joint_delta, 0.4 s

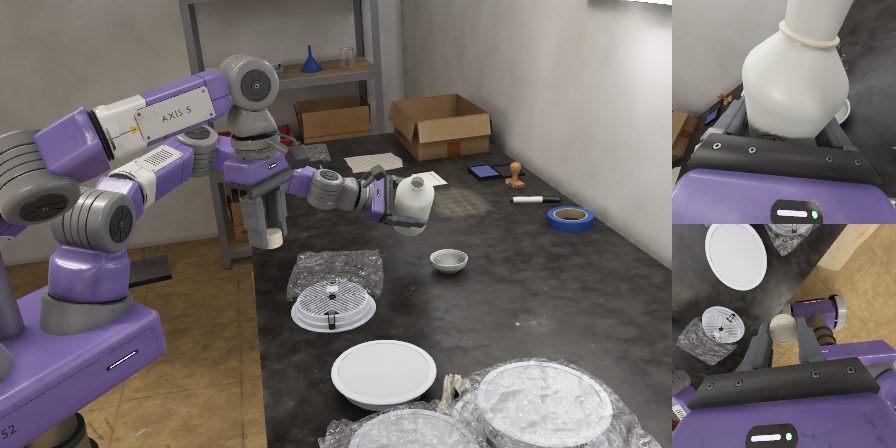R joints -37 64 40 42 -45 100 -120, 413 219 322, 0 0 -100, 5 -100 0, 35. L joints -69 -64 -104 91 6 -25 55, 349 776 150, 65 70 -31, 36 -64 -67, 80. Torso joints 214. Camera 1027 -397 699, -57 72 -40, 80 59 -8

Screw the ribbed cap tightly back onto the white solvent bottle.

R501499500502500498501491 L588476566667484560512493
